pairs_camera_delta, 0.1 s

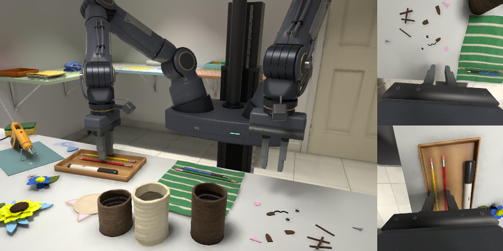R -239 79 808, -2 95 32, -27 30 -91, 28. L 188 87 627, -1 95 32, -92 -13 36, 24. Base. Camera 1105, 1 -95 -32

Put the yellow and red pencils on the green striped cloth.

R: position x=+0 y=+0 z=+0 rotation rx=-0.1 ry=+0.0 rz=+0.0 grip=+10 | L: position x=+0 y=+0 z=+0 | base forward=+0 left=+0 turn_left=+0.0
